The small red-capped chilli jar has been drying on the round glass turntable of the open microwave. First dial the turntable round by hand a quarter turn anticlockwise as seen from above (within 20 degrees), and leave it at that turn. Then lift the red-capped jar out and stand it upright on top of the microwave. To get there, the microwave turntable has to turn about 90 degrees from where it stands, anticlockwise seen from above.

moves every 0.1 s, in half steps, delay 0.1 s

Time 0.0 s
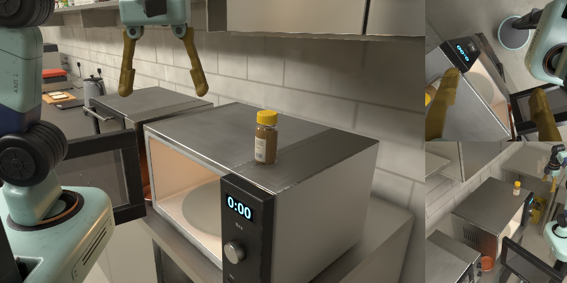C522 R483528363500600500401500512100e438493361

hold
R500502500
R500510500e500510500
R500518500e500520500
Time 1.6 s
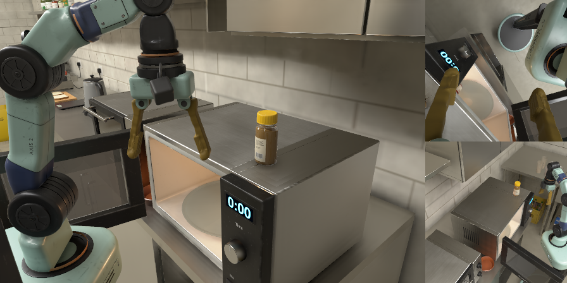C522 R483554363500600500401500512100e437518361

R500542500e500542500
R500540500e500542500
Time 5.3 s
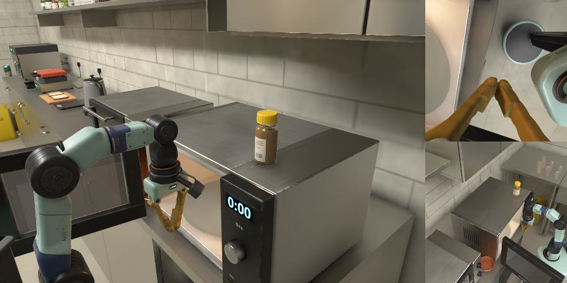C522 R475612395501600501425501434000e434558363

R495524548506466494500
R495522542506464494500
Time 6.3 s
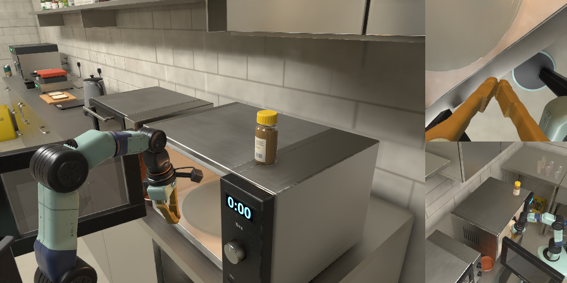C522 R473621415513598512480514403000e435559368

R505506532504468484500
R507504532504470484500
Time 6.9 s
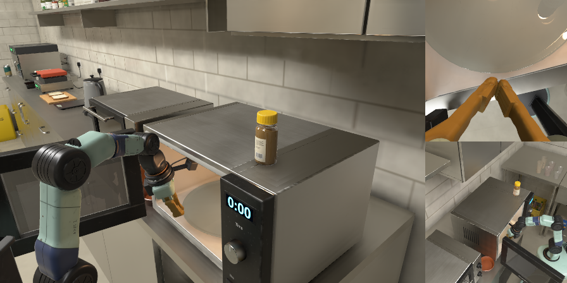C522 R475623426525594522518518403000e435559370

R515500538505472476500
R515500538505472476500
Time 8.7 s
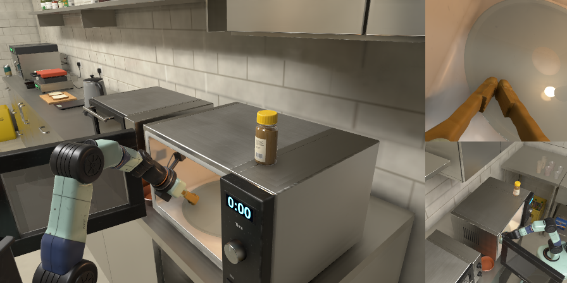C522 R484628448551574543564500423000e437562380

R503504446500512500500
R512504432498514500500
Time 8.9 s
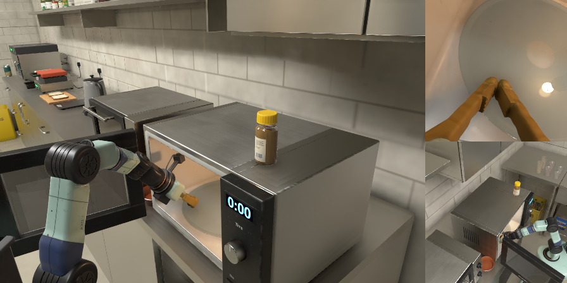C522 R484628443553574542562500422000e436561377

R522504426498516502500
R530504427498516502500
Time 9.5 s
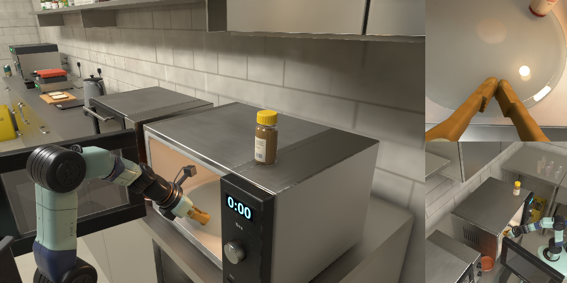C522 R494628423559574533549500413000e434558367

R565504455498516502500
R565504465498516502500
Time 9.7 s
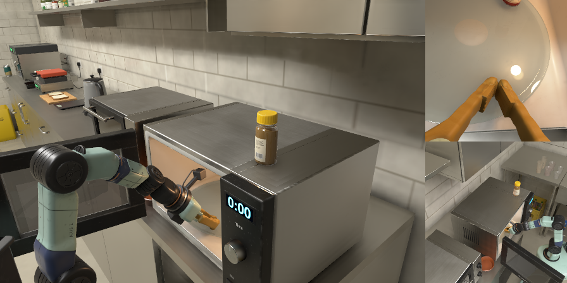C522 R500628418560574530544500410000e435559367

R561504475498514500500
R546504483498512500500
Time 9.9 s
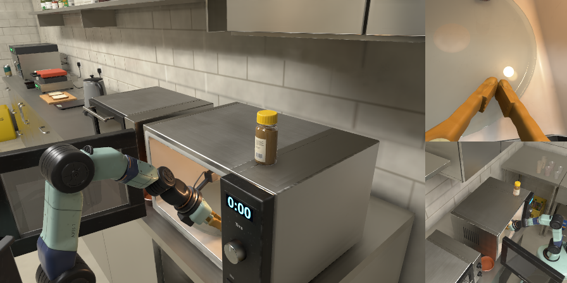C522 R507628415561574527540501408000e438559368

R530504489
R516504490
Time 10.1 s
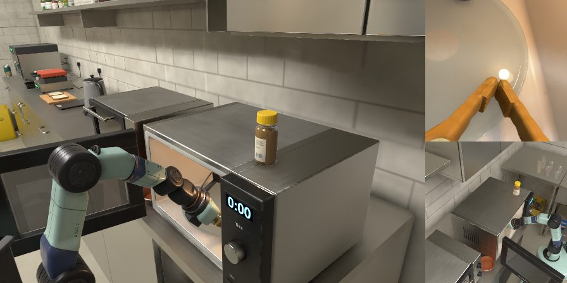C522 R511628415562574525537500407000e440560370

hold
hold
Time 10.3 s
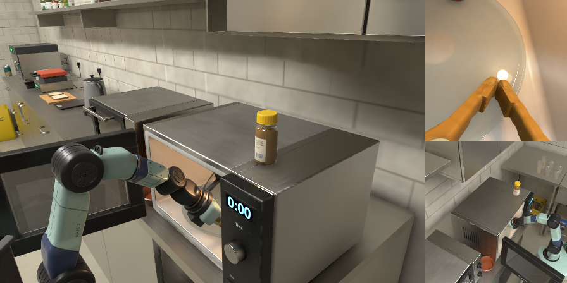C522 R512628414562574525537500407000e441560370

hold
R502496496
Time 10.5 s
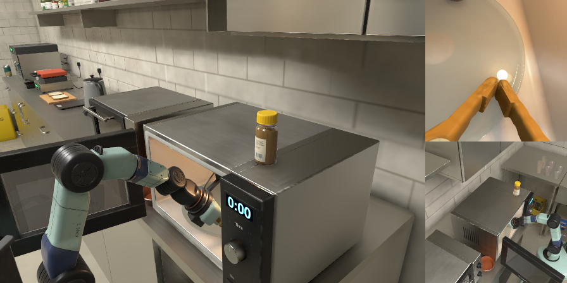C522 R512628414563574525537500407000e441560370

R502486498500502500540
R500476508502502494540
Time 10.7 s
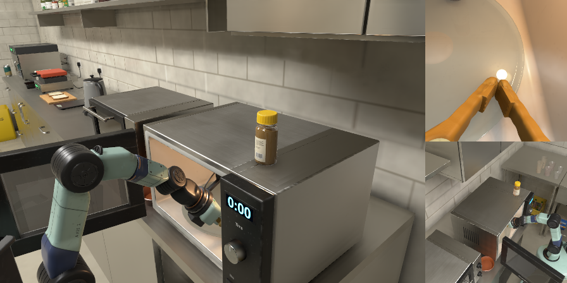C522 R512627414562574524536500407000e441560370

R498474518504504490540
R497480524504504488540
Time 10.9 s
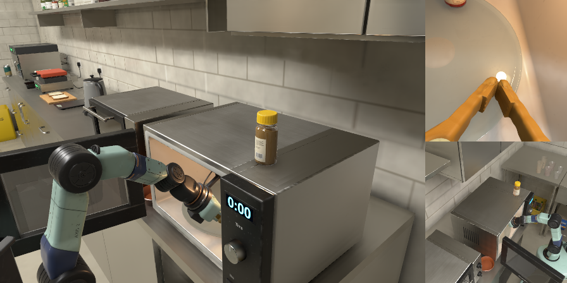C522 R512625415565572524535500407000e440560370

R499488528504502488540
R501492528504500486540
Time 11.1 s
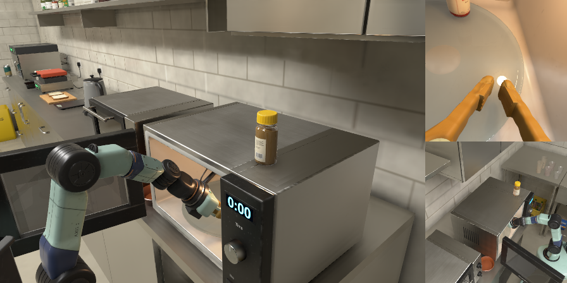C522 R512623418568569525534500406021e440560370

R501492530506500484540
R503492534506500484531
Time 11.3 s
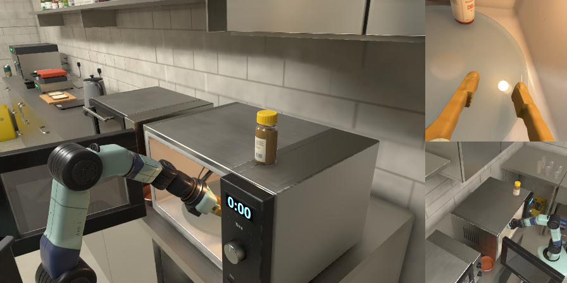C522 R512622420571566525534499406049e440560371

R509492540506500484500
R517492548508496480500
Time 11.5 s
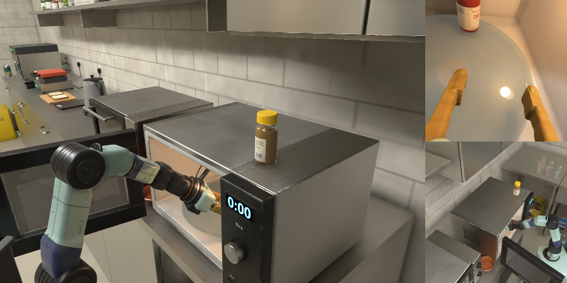C522 R513621424575560527534499406080e440560373

R525490555510494478500
R531490561511492476500
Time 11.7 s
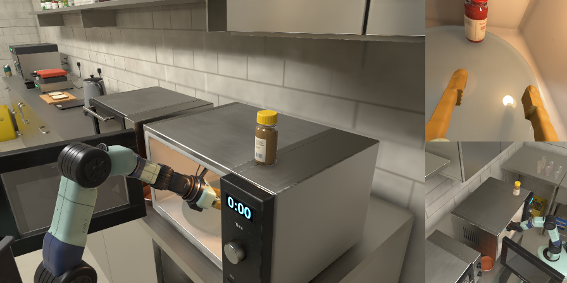C522 R515620430579554530535500406080e442562376

R535492563511490476500
R535492561511488474500
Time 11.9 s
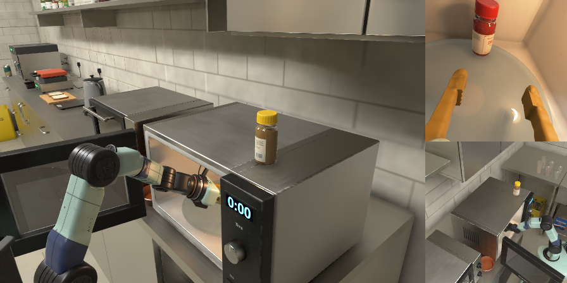C522 R518619436582546533538500407080e444564381

R533494555513488474500
R523496541510490480500
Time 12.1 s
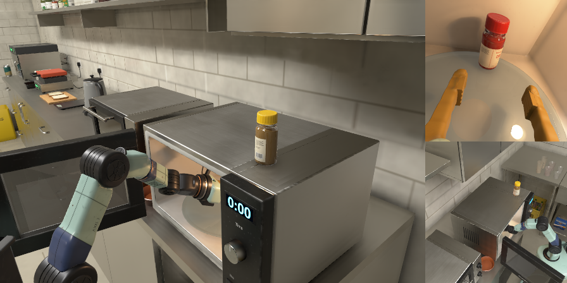C522 R522619443585537538541499409080e447567385

R513496524506494486500
R506496510504496492500
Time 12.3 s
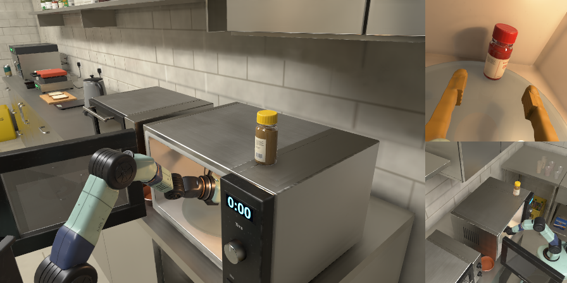C522 R524619447586530542544500410080e449570388

hold
hold
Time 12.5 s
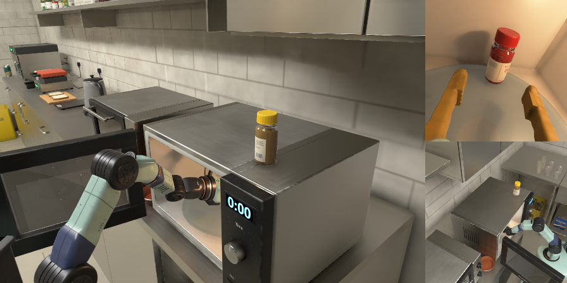C522 R524618448586528543545500411080e450571389

hold
R512500506
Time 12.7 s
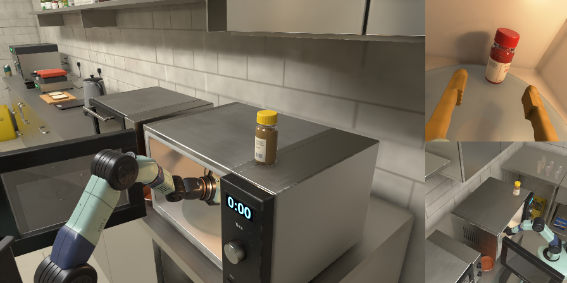C522 R524618447586527544545500411080e450571389

R526500511
R546500519
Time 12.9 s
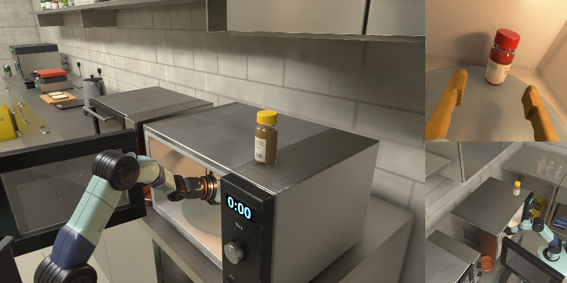C522 R526618448586527544545500411080e451571389

R561500525
R559502527
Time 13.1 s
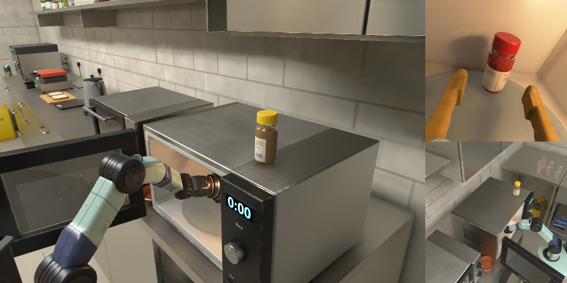C522 R531618451586528543545500411080e453574391

R549500523
R538498519
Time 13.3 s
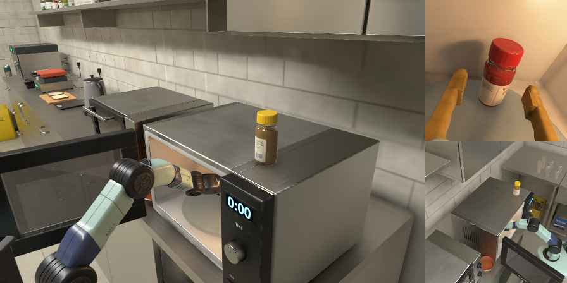C522 R538619454586528543545500411080e457578393

R526498513
R514500506
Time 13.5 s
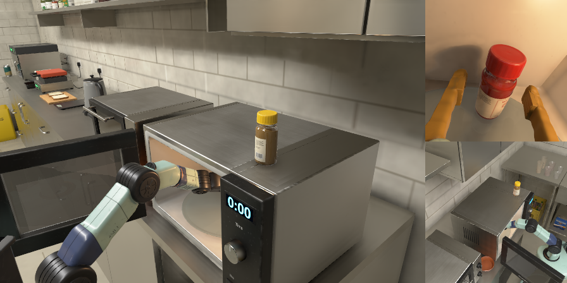C522 R541618455586528543545500411080e459581394

hold
hold
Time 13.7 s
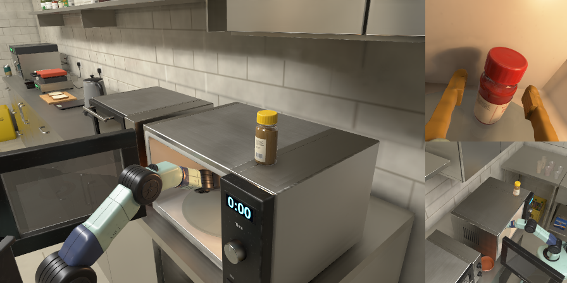C522 R542618456586528544545500411080e460583395

R500500500500500500460
R500500500500500500460
R500500500500500500460
hold
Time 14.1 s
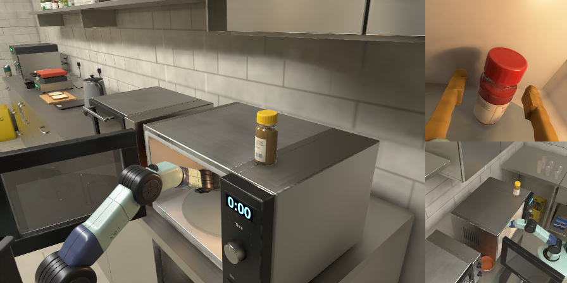C522 R542618456586528544545500411080e460583395

hold
R500500500500500500460
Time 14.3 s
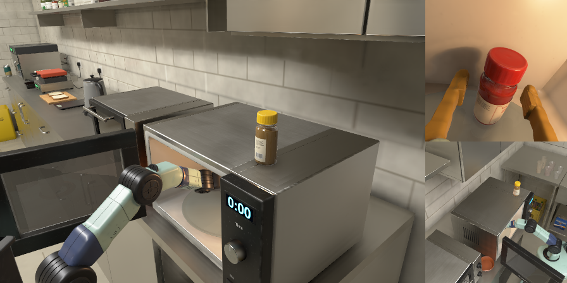C522 R542618456586528544545500411066e460583395

R500500500500500500460
hold
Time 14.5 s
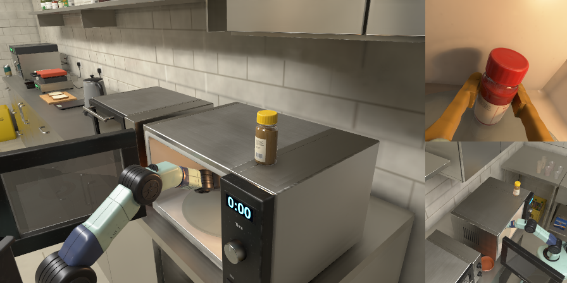C522 R542618456586527544545500411040e460583395

hold
hold
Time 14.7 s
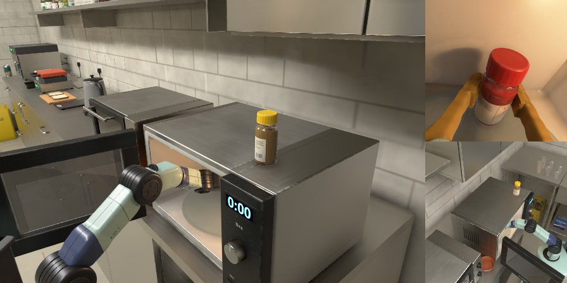C522 R542618456586527544545500411038e460583395

hold
R500492500
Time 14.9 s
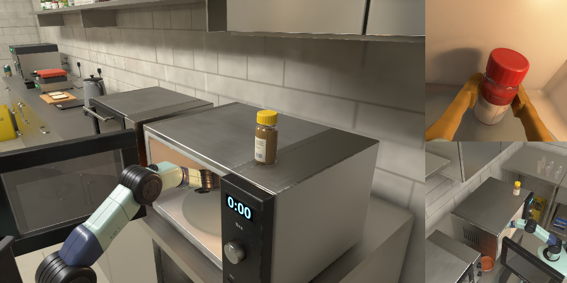C522 R542618456586527544545500411038e460583395

R500484500
R500478500
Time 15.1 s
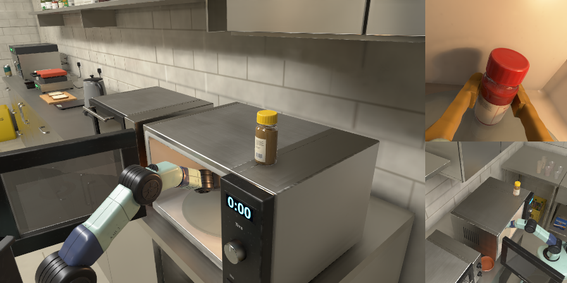C522 R542618456586528544545500411038e460583395

R500478500
R500486500
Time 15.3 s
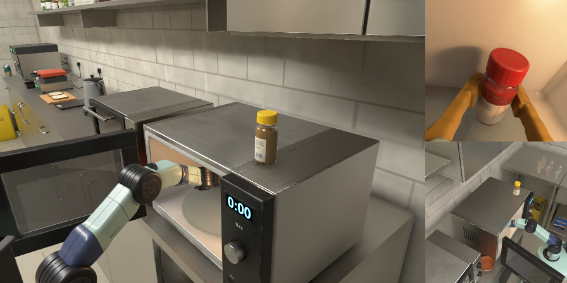C522 R542616456586528544545500411038e460582394

hold
hold
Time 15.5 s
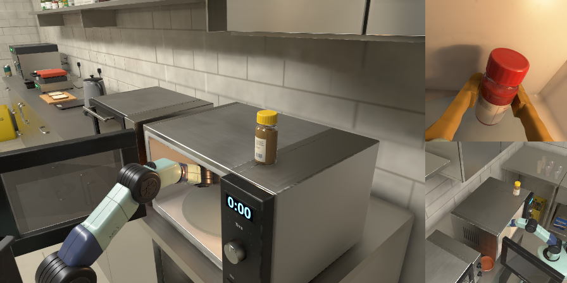C522 R542614456586528544545500411038e460582394

hold
R488498494
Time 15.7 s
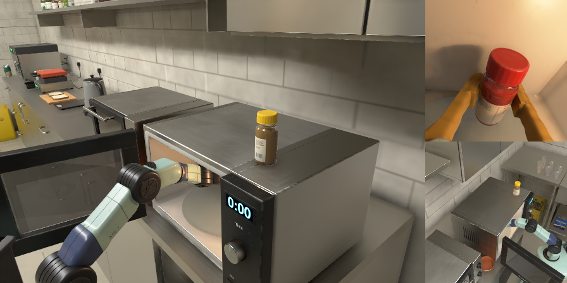C522 R542614456586528544545500411038e460582394

R472500487500502500500
R453500477500504500500
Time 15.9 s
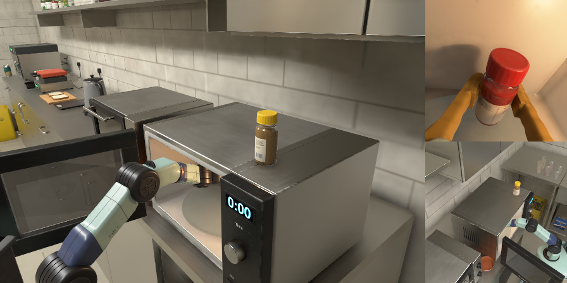C522 R541614455586527544545500411038e459581394

R435500467500506500500
R419500454500510500500
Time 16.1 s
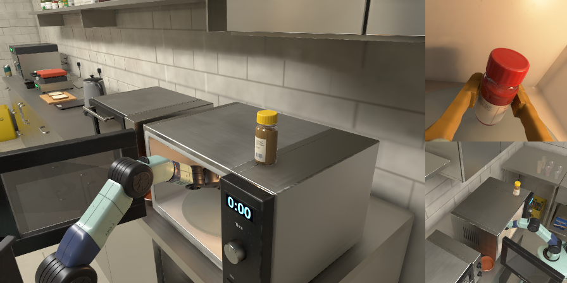C522 R535614453586527542544500410038e456577392

R411502446500516500500
R407504440498518502500
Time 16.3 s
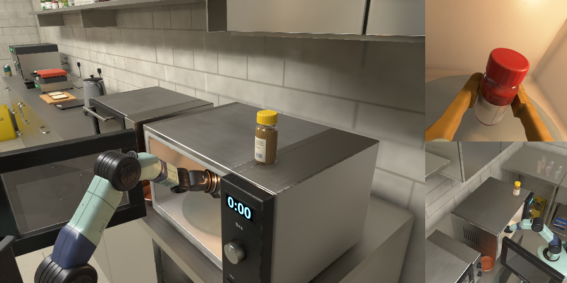C522 R526614447588527539541500409038e451572390

R407502438498518502500
R407498434500518500500
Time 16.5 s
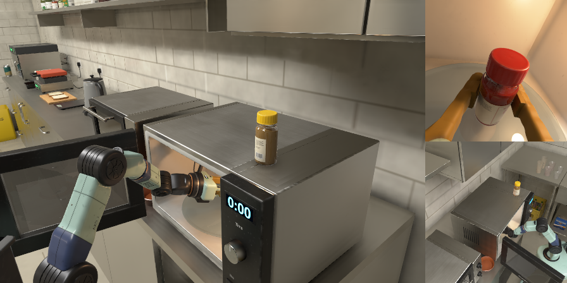C522 R516614441590527534535500406038e445567387

R410496432500516500500
R412490430498516502500
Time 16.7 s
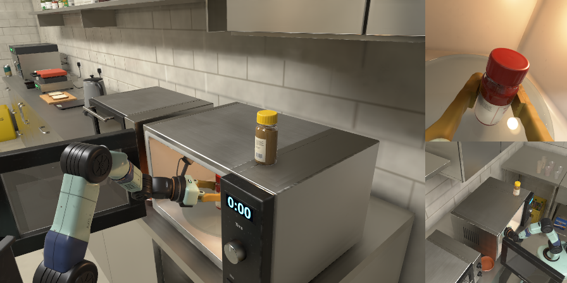C522 R506614434592527529530500405038e439564383

R416480430498516502500
R419466432500516500500
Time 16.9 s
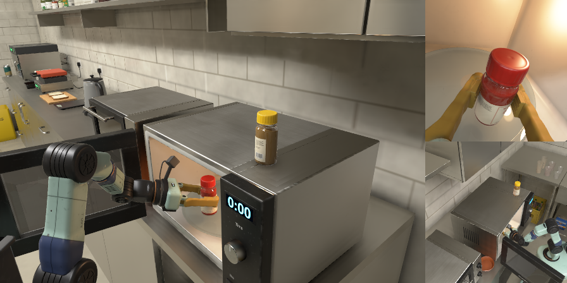C522 R496612427593527524525500403038e434561379

R423452436500518500500
R433434444500520500500
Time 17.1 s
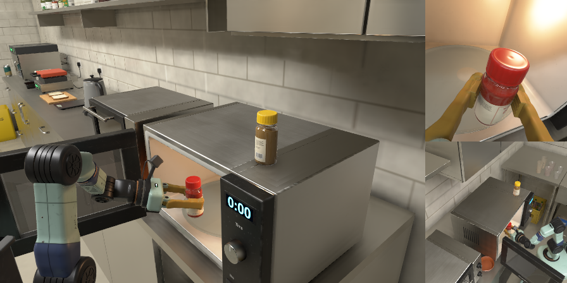C522 R488608420594527520520501402038e431559372

R443418453498522500500
R457406461498522500500
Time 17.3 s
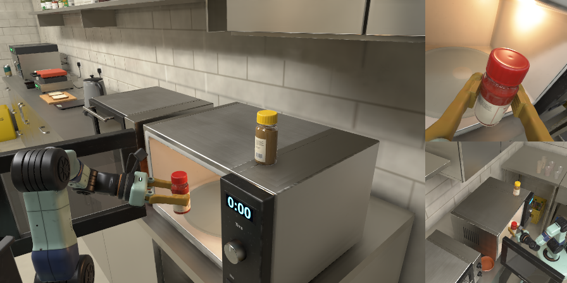C522 R481600414595527513514501401038e429558365

R469398469500520500500
R483392476500516500500
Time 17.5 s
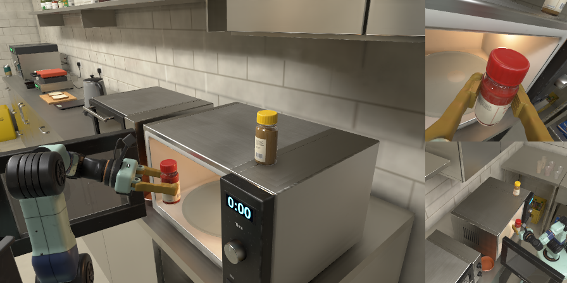C522 R476590410596528506506500400038e430558360

R492390482500512498500
R504390488500510498500
